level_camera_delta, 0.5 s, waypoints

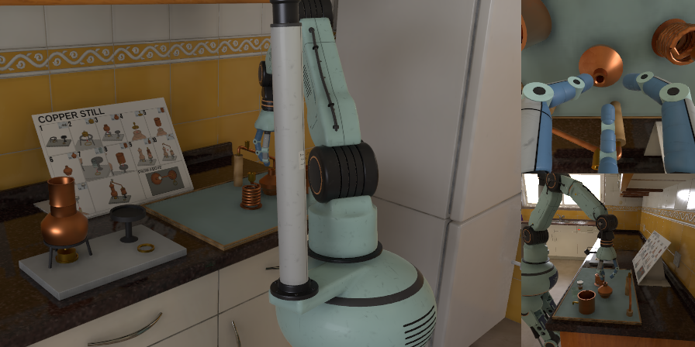R 42 511 1695, -1 100 0, -97 -1 -25, 39, tips 0 -28 147, 24 14 147, -24 14 146. Base. Camera 630, 1 31 95, 100 -3 0

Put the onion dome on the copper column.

R507508508501500500499t500500500i500500500m501500500 B500500500
